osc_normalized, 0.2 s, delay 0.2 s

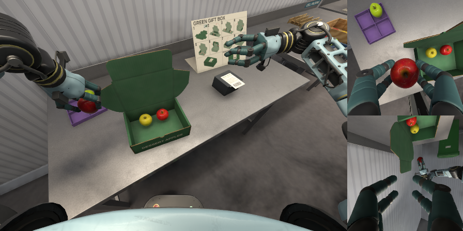R 550 -190 330, 0 98 -21, -100 0 1, 30, tips 19 -24 131, 19 23 131, -19 23 131, -19 -23 131. L 404 274 246, 28 3 -96, 18 -98 2, 39, tips 19 27 130, 19 -28 131, -19 -32 131, -19 30 131. Base. Head 0 54. Camera 126 1 561, 59 0 -81, 0 -100 0

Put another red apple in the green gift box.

[0.000, 0.000, 0.000, 0.000, 0.000, 0.000, 0.45, 0.000, 0.000, 0.000, 0.000, 0.000, 0.000, 0.000, 0.000, 0.000, 0.000, 0.000, 0.000, 0.029, -0.316, -0.174, 0.007, 0.025, 0.063, 0.56, 0.000, 0.000, 0.000, 0.000, 0.000, 0.000, 0.000, 0.000, 0.000, 0.000, 0.000, 0.000, 0.000, 0.000, 0.000, 0.000, 0.000]
